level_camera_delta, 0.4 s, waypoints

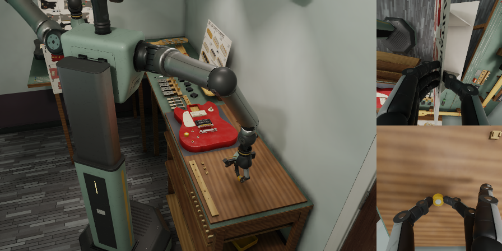R 262 1064 1079, -1 100 2, -38 -2 92, 18, tips 0 -21 145, 23 87 142, 0 15 146, -23 89 140. L -598 720 1793, -3 100 7, -42 -8 91, 0, tips 0 9 144, 23 -6 146, 0 -6 146, -23 -6 146. Base. Camera 1122, 1 59 81, 100 -2 0

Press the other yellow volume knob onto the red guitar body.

R451474583500484500485t500513495i500499501m500482492r500496503 L499500500500500500500t500478487i500513494m500514493r500513494 B500500500
